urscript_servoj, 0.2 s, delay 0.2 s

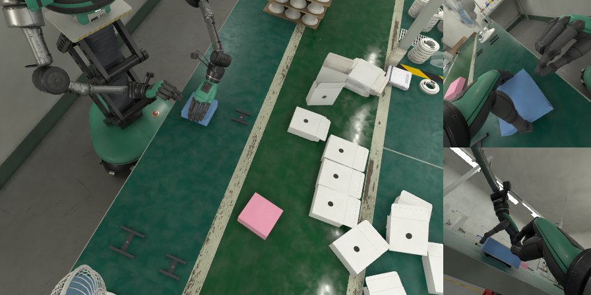R joints 36 22 -98 78 -91 -77 133, 443 38 57, 90 33 -28, 26 10 96, 0, tips 15 36 124, 16 57 125, 7 43 75, -10 40 66, -21 39 60. L joints 53 30 -63 70 90 -56 -54, 522 69 31, -5 -7 -100, -25 97 -6, 96, tips 16 16 120, 21 -112 121, 3 -109 123, -13 -107 122, -28 -107 100. Torso joints 292. Base. Camera 1069 -484 1039, -30 41 -86, 74 67 6
servoj([0.6306, 0.3875, -1.7172, 1.3664, -1.5934, -1.3492, 2.3280]) # right
rq_move(255) # right
set_thumb([0.015, 0.036, 0.124]) # right
set_index([0.016, 0.057, 0.125]) # right
set_middle([0.007, 0.043, 0.075]) # right
set_ring([-0.010, 0.040, 0.066]) # right
set_little([-0.021, 0.039, 0.060]) # right
servoj([0.9201, 0.5267, -1.0932, 1.2195, 1.5768, -0.9813, -0.9450]) # left
rq_move(0) # left
set_thumb([0.016, 0.016, 0.120]) # left
set_index([0.021, -0.112, 0.121]) # left
set_middle([0.003, -0.109, 0.123]) # left
set_ring([-0.013, -0.107, 0.122]) # left
set_little([-0.028, -0.107, 0.100]) # left
set_torso([0.292])
set_base([0.000, 0.000, 0.0000])

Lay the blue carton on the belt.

servoj([0.6384, 0.6642, -1.6201, 1.8532, -1.1748, -1.2343, 1.9905]) # right
rq_move(254) # right
set_thumb([0.015, 0.037, 0.124]) # right
set_ring([-0.010, 0.040, 0.067]) # right
servoj([0.9334, 0.6502, -1.1138, 1.4708, 1.3926, -0.8881, -0.4903]) # left
set_thumb([0.014, 0.012, 0.121]) # left
set_index([0.021, -0.105, 0.124]) # left
set_middle([0.004, -0.107, 0.124]) # left
set_ring([-0.012, -0.102, 0.123]) # left
